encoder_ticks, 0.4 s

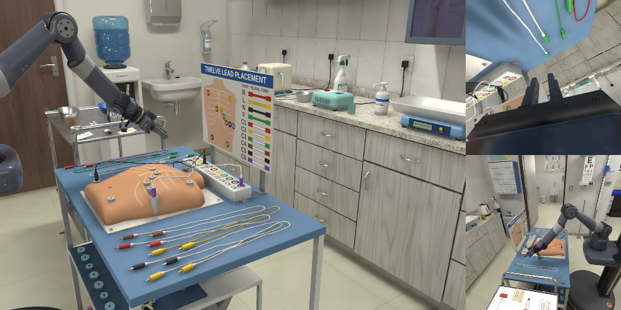R joints -19 63 75 -103 18 -47, 714 156 124, 75 -6 -66, 22 96 16, 21. Torso joints 577. Base. Camera 103 -1300 563, 51 79 -32, 84 -55 -1
1831,2770,2897,872,2253,1511,21,577,0,0,2048

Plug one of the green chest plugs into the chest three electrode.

1807,2842,2852,774,2243,1467,21,577,0,0,2048
